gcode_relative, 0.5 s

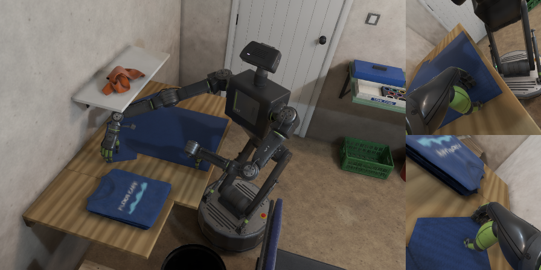R 662 -403 19, -3 0 -100, 88 48 -2, 50, tips 15 14 124, 21 79 125, 4 80 125, -12 80 122, -28 82 109. L 336 -71 21, 0 0 -100, 86 51 0, 41, tips 15 -19 125, 21 -75 125, 4 -75 125, -12 -76 122, -28 -77 109. Base. Camera 1257 836 1327, -55 -53 -65, -74 67 7

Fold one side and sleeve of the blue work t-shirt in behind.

T1 G91 G1 X0.1 Y0.1 Z-0.4 A-0.2 B-0.3 C0.0 S50.6
T2 G91 G1 X0.1 Y-0.2 Z-3.2 A0.0 B0.0 C0.0 S40.9
